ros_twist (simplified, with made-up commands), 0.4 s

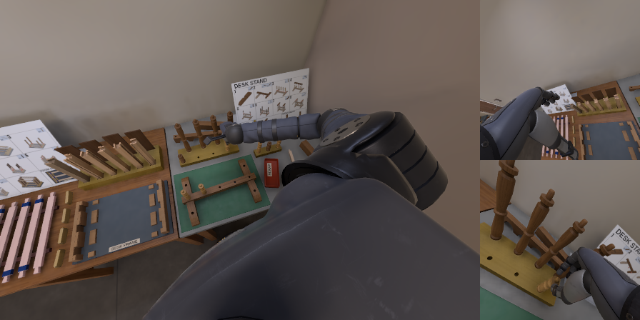R 509 -308 116, 8 -3 -100, 92 -39 8, 10, tips 15 29 124, 15 65 126, 6 43 74, -10 40 66, -22 39 59. L 562 218 616, 0 0 -100, -100 0 0, 96, tips 15 12 123, 21 -106 124, 4 -106 125, -13 -107 122, -28 -104 102. Base. Head -41 62. Camera 100 -42 801, 36 -31 -88, -65 -76 0

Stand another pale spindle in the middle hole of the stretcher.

right_twist: {linear: {x: 0.000, y: 0.000, z: 0.000}, angular: {x: 0.00, y: 0.00, z: 0.00}}
right_gripper: {position: 0.001}
right_thumb: {thumb_x: 0.000, thumb_y: 0.014, thumb_z: 0.000}
right_index: {index_x: 0.004, index_y: -0.022, index_z: -0.001}
right_middle: {middle_x: 0.000, middle_y: 0.000, middle_z: 0.000}
right_ring: {ring_x: 0.000, ring_y: 0.000, ring_z: 0.000}
right_little: {little_x: 0.000, little_y: 0.000, little_z: 0.000}
left_twist: {linear: {x: 0.000, y: 0.000, z: 0.000}, angular: {x: 0.00, y: 0.00, z: 0.00}}
left_gripper: {position: 0.096}
left_thumb: {thumb_x: 0.000, thumb_y: 0.000, thumb_z: 0.000}
left_index: {index_x: 0.000, index_y: 0.000, index_z: 0.000}
left_middle: {middle_x: 0.000, middle_y: 0.000, middle_z: 0.000}
left_ring: {ring_x: 0.000, ring_y: 0.000, ring_z: 0.000}
left_little: {little_x: 0.000, little_y: 0.000, little_z: 0.000}
cmd_vel: {linear: {x: 0.000, y: 0.000}, angular: {z: 0.000}}
head: {pan: 0.00, tilt: 0.00}
